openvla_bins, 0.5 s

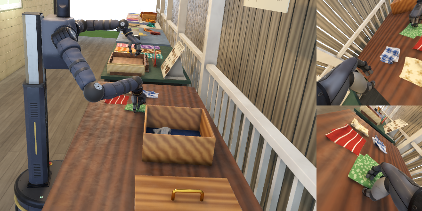R -133 20 1934, -8 93 36, 17 -35 92, 32, tips 15 24 125, 24 70 125, 6 70 125, -10 40 66, -22 39 59. L -175 -370 2351, -8 94 33, -91 -21 36, 21, tips 16 -29 124, 23 -65 125, 7 -65 125, -10 -40 66, -21 -39 60. Base. Camera 686, 8 -94 -33

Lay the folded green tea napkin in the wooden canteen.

128 129 128 128 128 128 67 128 130 128 128 125 128 128 123 128 128 128 128 128 128 128 128 128 128 128 128 128 56 128 128 128 128 128 128 128 128 128 128 128 128 128 128 128 128 128 128
